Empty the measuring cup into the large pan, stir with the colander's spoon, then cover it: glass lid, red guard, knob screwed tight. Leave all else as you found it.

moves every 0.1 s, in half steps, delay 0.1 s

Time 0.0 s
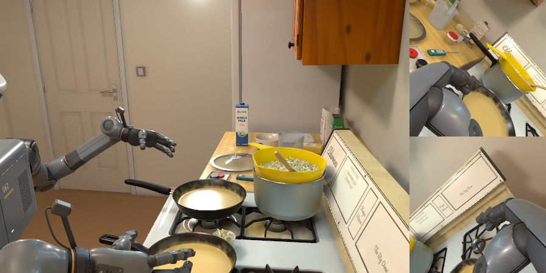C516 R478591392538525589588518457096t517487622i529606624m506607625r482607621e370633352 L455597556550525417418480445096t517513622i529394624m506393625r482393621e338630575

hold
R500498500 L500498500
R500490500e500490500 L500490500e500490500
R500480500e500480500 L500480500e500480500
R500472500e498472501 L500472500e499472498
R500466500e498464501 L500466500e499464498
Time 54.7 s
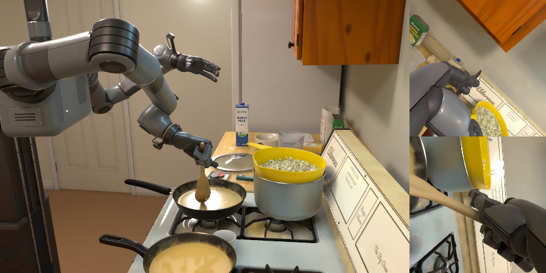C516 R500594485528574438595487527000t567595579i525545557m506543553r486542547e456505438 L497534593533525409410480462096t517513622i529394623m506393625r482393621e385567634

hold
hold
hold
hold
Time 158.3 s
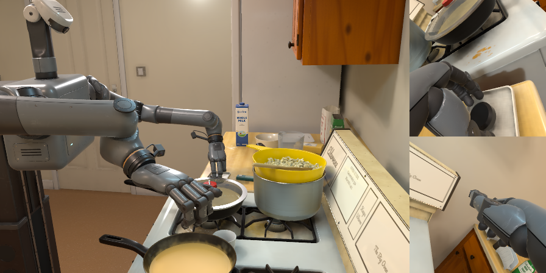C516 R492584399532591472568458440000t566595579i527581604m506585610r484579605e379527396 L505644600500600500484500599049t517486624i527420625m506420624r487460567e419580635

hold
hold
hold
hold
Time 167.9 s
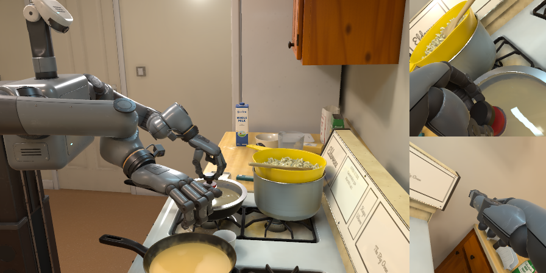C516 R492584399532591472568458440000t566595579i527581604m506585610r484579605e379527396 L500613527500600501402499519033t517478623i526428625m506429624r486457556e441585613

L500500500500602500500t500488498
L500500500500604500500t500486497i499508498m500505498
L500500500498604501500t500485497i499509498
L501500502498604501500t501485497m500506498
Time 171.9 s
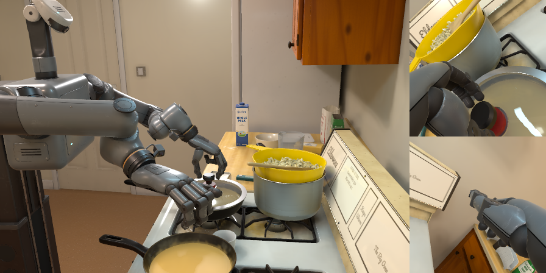C516 R492584399531591472568458440000t566595579i527581604m506585610r484579605e379527396 L500612527500600500400500500044t517484624i526423625m506423624r487460567e444582613

L500502503
hold
hold
hold
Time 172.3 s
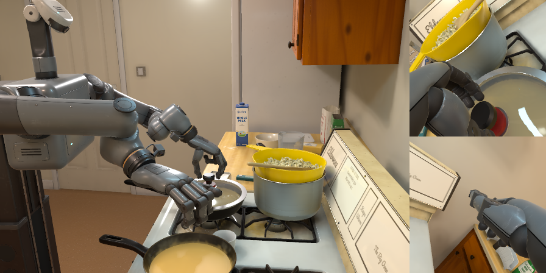C516 R492584399532591472568458440000t566595579i527581604m506585610r484579605e379527396 L500613528500600500400500496044t517484624i526423625m506423624r487460567e444583611

hold
hold
hold
L498500501500502500500t500496500i500504500m500503500
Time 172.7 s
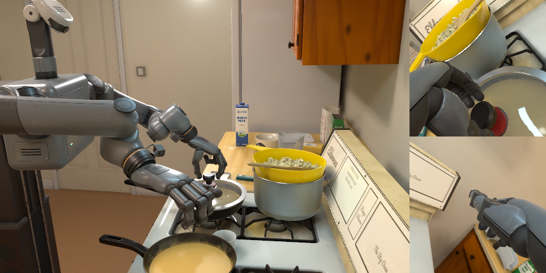C516 R492584399531591472568458440000t566595579i527581604m506585610r484579605e379527396 L500613527500600500400500496044t517484624i526423625m506423624r487460567e444583611

Lt500494500i500505500m500505500
L500500500500504500500i500505500
L500500500500510500500t500495500i500505500m500505500
L500500500500530500500t500498500i500502500m500501500
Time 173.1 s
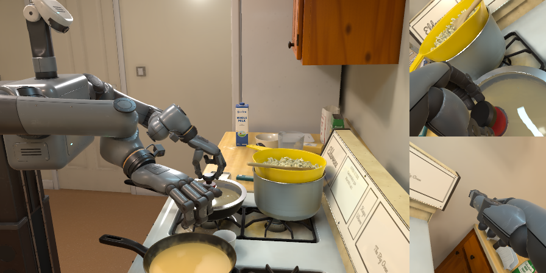C516 R492584399532591472568458440000t566595579i527581604m506585610r484579605e379527396 L500613527500600500400500499036t517480624i526427625m506428624r487460567e444583611

L501500502500554500500t500492498i500504499m500502499r500500498
L501500502501578502500t501486497i499507499m500504499r500500497
L501500502501596502500t501484496i499508498m500505498
L501500502498602501500t501484497i499510498m500506499r500500497
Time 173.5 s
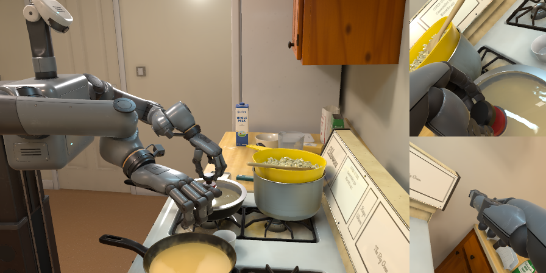C516 R492584399532591472568458440000t566595579i527581604m506585610r484579605e379527396 L499613527500600502411499545033t517478623i526428625m506429624r487460564e441578619

L501500502498602501500i499511498r500500497
L503500500498602501500
L503500500498600501500m500506498r500500497
L502500499500600500500
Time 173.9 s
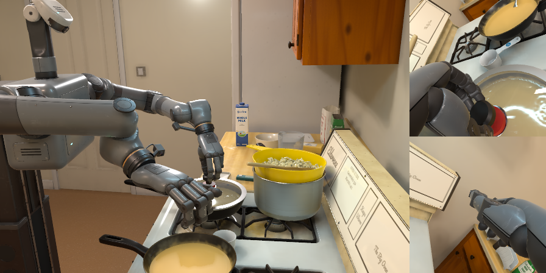C516 R492584399532591472568458440000t566595579i527581604m506585610r484579605e379527396 L500613528500600501468499595032t517478624i526428625m506430624r487460561e442568624

L500500500500602500500
L499500498500604503500r500499498
L500500497501606502500
L497502497501606502500
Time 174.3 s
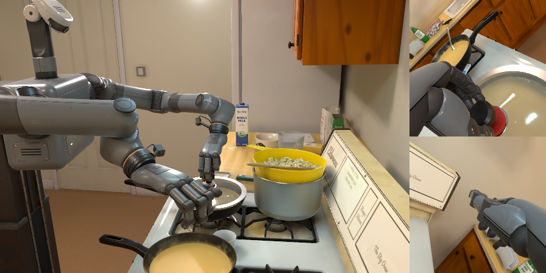C516 R492584399532591472568458440000t566595579i527581604m506585610r484579605e379527396 L500613528500600500543500590032t517478624i526428625m506430624r487459559e451566614

L497502497501602502500i499510498m500505499r500499498
L499502498500588500500
L498498501500568500500e522482443
L498498501502540499500t501486497i499509498m500504499r500499500
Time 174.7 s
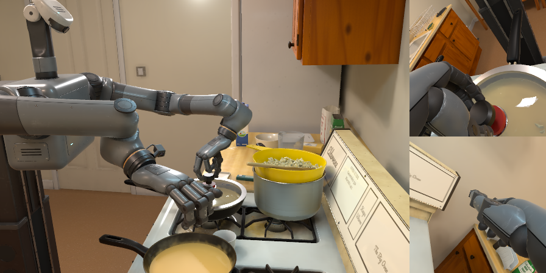C516 R492584399531591472568458440000t566595579i527581604m506585610r484579605e379527396 L500613527500600500592501540032t517478624i526428625m506430624r487458557e460564595

Lt501491498i499507498m500502499r500499500
hold
hold
Lt501489498
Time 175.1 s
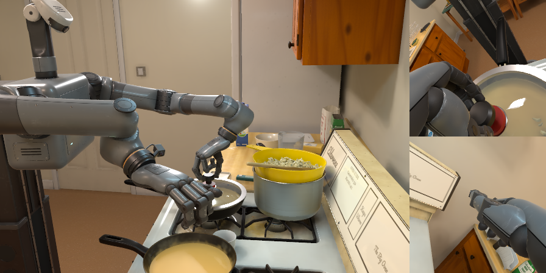C516 R492584399531591472568458440000t566595579i527581604m506585610r484579605e379527396 L500613527500600500596500529033t517478624i526428625m506430624r486457556e462563591

Lm500503500
hold
hold
hold
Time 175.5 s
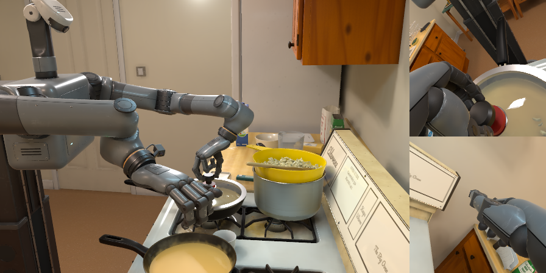C516 R492584399531591472568458440000t566595579i527581604m506585610r484579605e379527396 L500613527500600500596500529033t517478624i526428625m506430624r486457556e462563591

hold
hold
hold
hold
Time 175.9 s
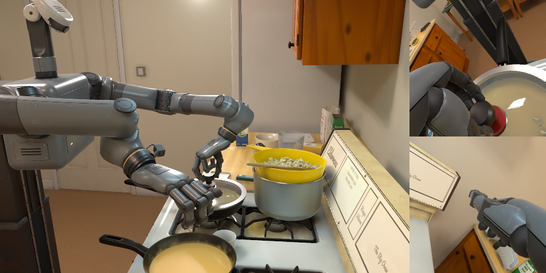C516 R492584399531591472568458440000t566595579i527581604m506585610r484579605e379527396 L500613527500600500596500530033t517478624i526428625m506430624r486457556e462563591

hold
hold
hold
hold
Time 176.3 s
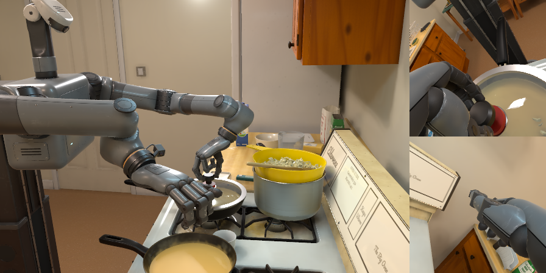C516 R492584399531591472568458440000t566595579i527581604m506585610r484579605e379527396 L500613527500600500596500530033t517478624i526428625m506430624r486457556e462563591

hold
hold
hold
hold
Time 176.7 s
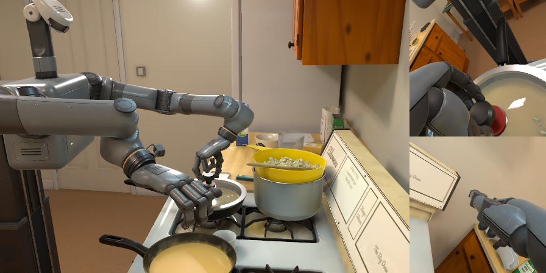C516 R492584399531591472568458440000t566595579i527581604m506585610r484579605e379527396 L500613527500600500596500530033t517478624i526428625m506430624r486457556e462563591

hold
hold
L498496501t501493499i500505499m500502499
L498496501500494500500t500498500i500501500m500501500e502484509
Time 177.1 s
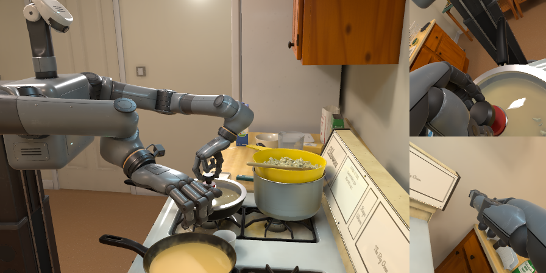C516 R492584399531591472568458440000t566595579i527581604m506585610r484579605e379527396 L500613527500600500596500530033t517478624i526428625m506430624r486457556e462563591

L500496503500470500500t500501500i500499500m500499500e498482528
L500496503500442500500t500501500i500498500m500498500
L500498503500418500500t500502500i500498500m500498500
L501500504500404500500t500502500i500497500m500498500
